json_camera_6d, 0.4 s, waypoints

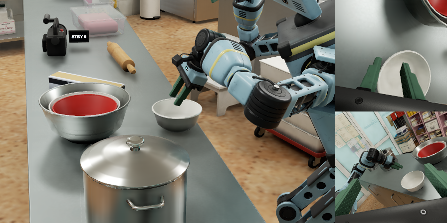R 217 -416 2012, -49 41 -77, -82 8 57, 110. L 26 -43 1710, -48 75 46, -31 -63 71, 33. Camera 797, 1 -92 -40
{"right": {"position": [0.217, -0.416, 2.012], "rotation": [-0.297, -0.910, -0.290, -0.817, 0.085, 0.570], "gripper": 0.110}, "left": {"position": [0.026, -0.043, 1.710], "rotation": [-0.824, -0.197, -0.531, -0.307, -0.632, 0.712], "gripper": 0.033}}

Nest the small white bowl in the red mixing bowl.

{"right": {"position": [0.217, -0.416, 2.013], "rotation": [-0.297, -0.910, -0.290, -0.817, 0.085, 0.571], "gripper": 0.110}, "left": {"position": [0.051, -0.018, 1.738], "rotation": [-0.833, -0.180, -0.524, -0.310, -0.631, 0.711], "gripper": 0.033}}
